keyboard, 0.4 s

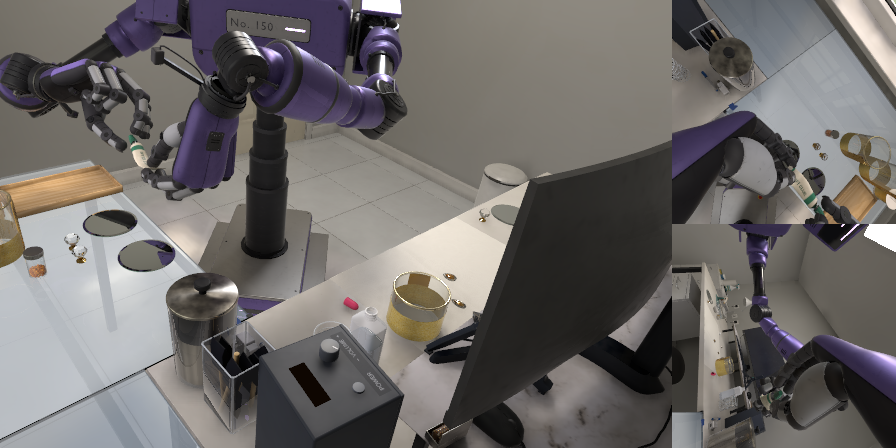R -425 493 1081, 58 46 -67, 75 -62 22, 28, tips 27 55 218, 42 109 219, 11 109 219, -17 71 116, -37 68 104. L -339 524 993, -67 51 54, -18 -82 55, 0, tips 26 -69 217, 42 -94 219, 11 -94 219, -18 -75 98, -39 -73 89. Camera 806, 6 53 85, 99 -11 0

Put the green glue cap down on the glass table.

R> f1 w1 i12 e9 l14 x1
